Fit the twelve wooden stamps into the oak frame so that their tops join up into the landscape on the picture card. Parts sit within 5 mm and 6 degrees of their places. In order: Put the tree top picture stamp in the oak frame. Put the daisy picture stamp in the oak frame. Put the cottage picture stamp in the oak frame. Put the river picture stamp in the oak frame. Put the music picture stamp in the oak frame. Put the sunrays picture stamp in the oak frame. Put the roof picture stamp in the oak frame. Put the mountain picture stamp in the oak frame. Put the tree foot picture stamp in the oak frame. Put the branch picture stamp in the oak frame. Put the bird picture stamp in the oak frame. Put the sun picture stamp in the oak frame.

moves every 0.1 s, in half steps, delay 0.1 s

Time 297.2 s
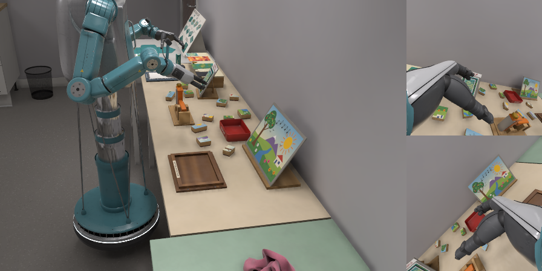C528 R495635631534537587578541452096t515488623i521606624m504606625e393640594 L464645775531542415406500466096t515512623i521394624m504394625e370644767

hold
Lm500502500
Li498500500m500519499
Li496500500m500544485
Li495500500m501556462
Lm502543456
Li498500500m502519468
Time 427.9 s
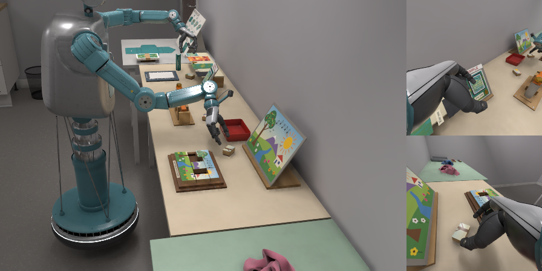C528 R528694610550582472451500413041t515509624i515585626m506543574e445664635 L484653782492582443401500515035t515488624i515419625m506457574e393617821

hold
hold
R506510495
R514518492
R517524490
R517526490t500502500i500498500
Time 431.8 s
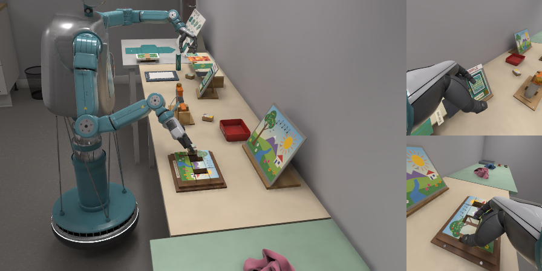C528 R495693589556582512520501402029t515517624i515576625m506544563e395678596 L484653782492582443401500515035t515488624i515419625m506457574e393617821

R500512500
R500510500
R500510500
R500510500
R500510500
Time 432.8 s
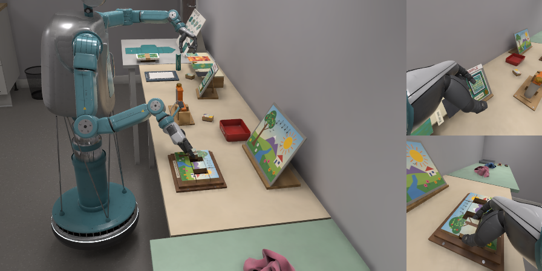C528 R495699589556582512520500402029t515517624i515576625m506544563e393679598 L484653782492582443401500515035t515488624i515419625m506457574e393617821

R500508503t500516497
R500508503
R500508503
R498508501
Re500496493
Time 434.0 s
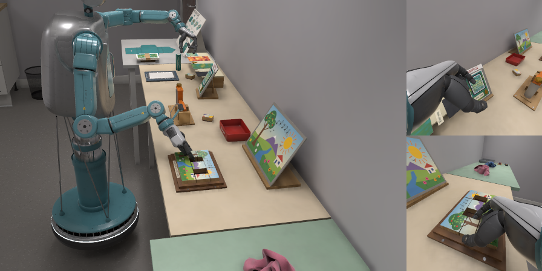C528 R495701590556582512520500402030t515516624i515577625m506544563e392679598 L484653782492582443401500515032t515486624i515421625m506457574e393617821

Rt500498500i500502500 Lt500501500i499500500m500500501
Rt500496500i500503500 Lt500499500i499500500
Ri500504500 Li500499500
Rt500498500i500502500m500499503
Rm500500506
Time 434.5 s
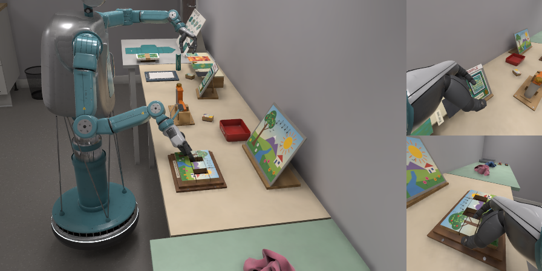C528 R495702590556582512520501402036t515512624i515582625m506544563e392679598 L484653782492582443401500515028t515483624i515423625m506457575e393617821

Rm500500506
Rm500500506
Rm500500505
R500498500m500500505
R500496500m500500503
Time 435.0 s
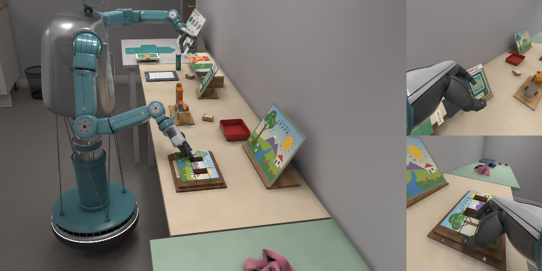C528 R495702590556582512520500402037t515511624i515582625m506544572e392679598 L484653782492582443401500515028t515483624i515423625m506457575e393617821

R500490500
R500484500
R504468505500496500500 L501496514497492500500
R507452510500490500500t500501500i500499500 L503488535496482501500
R516446525500472500500t500504500i500497500 L503494562493470500500
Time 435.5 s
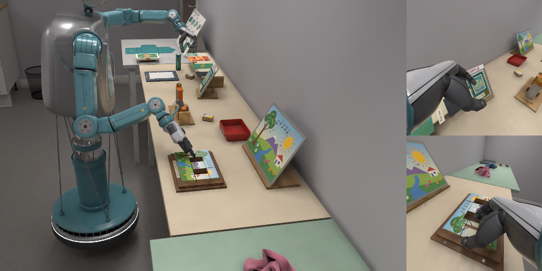C528 R496696590556582513522500402036t515511624i515582625m506544574e393678597 L485652784494581442401501511028t515483624i515423625m506457575e393617821

R529450546500452500500t500501500i500499500 L501510586490458500500
R533460565500438500500t500504500i500496500e519466449 L495524598489450498500
R530468575500432500500t500499500i501500500 L493530602488448497500
R523474575500430500500t500499500i500501500 L487538601488448497500
R517480577500428500500t500499500i500501500 L482542600489450495500
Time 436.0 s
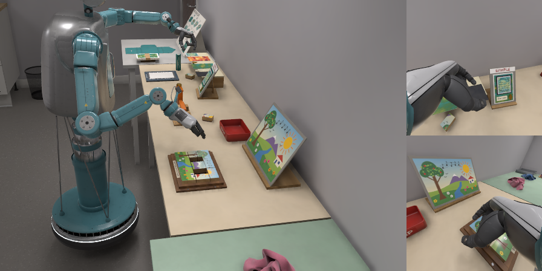C528 R502685606543582537566500425032t515514624i515579626m506544574e398671587 L485656808521575437405501469028t515483624i515423625m506457575e381618824

R509482577502428499500 L475548598491452494500
R504482576503428500500 L471552596491454494500
R497484574503428500500 L464560590491456494500
R490486571502428499500 L460566584494458495500
R485486568502428499500 L459574569494464495500
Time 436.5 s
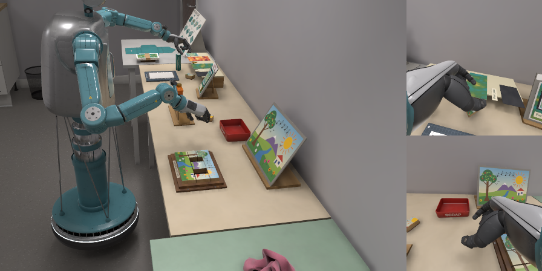C528 R502680627510582556598500481034t515513624i515580625m506544574e407660576 L478670834550567446426500432028t515483624i515423625m506457575e370619826

R483484565501428502500 L462582553496474495500
R484486556501434502500 L472586533499482498500
R485486548503440500500 L485582513500490500500
R491488539503452500500 L497570500500494500500
R499488533500466500500 L504554492
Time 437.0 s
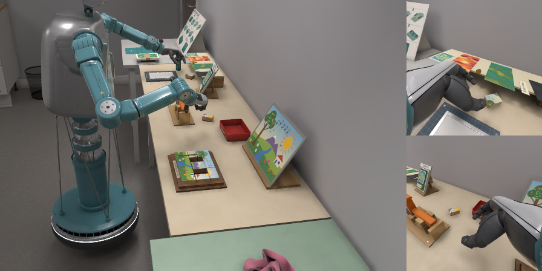C528 R496676643477582552591500541034t515513624i515580625m506544574e420654578 L472691844561565454440500420028t515483624i515423625m506457575e367628825

R503492520500480500500 L507532492
L503514498500500500500
R500500500500498500500
R500500500
hold
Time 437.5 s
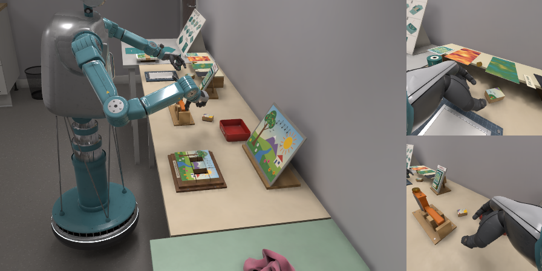C528 R496675646470582549585500552034t515513624i515580626m506544574e427654582 L473697843562564455441500419028t515483624i515423625m506457575e368634823

hold
L499498498
L500498497
hold
hold
L513506491
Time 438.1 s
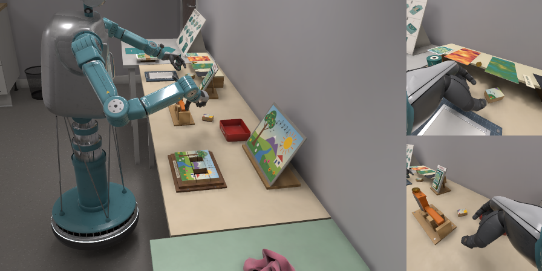C528 R496675646470582549585500552034t515513624i515580626m506544574e427654582 L473697843562564455441500419028t515483624i515423625m506457575e368634823

L526512481
L535518477
L534520475t500498500i500502500
L529520479t500496500i500504500m500500499
L523518483t500498500i500502500
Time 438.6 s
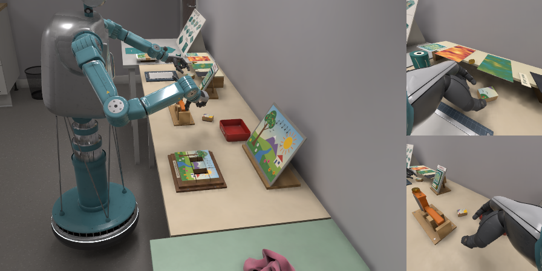C528 R496675646470582549585500552034t515513624i515580625m506544574e427654582 L479700838562564455441500419028t515483624i515423625m506457575e374636822

L518514487t500496500i500505500
L511510492t500496500i500505500
L505508496i500505500m500500501
Lt500496500i500505500
Lt500496500i500504500
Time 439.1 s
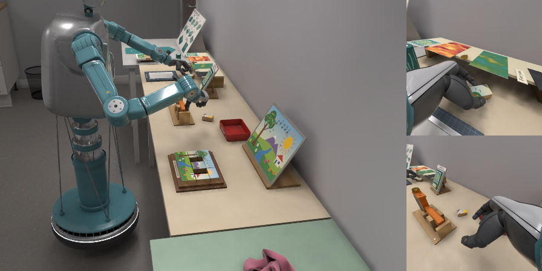C528 R496675646470582549585500552034t515513624i515580626m506544574e427654582 L483703835562564455441500419019t515477624i515429625m506457574e379639820

Lt499500500i500501500
Lt500496499i501506498m500500499
Lt501490498i502512497m500500497
L497496500t501485496i502516496
L479482495t501485496i501514496m500500497
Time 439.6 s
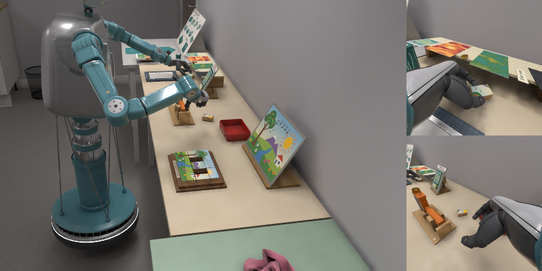C528 R496675646470582549585500552034t515513624i515580626m506544574e427654582 L483704835562564455441500419016t515476624i516433625m506457573e379639820

L461462491t501484496i501514496m500500497
L455438486499506498500m500500497
L462422478499516498500m500500497
L480424463500532500500m500500497
L498432450500546500500
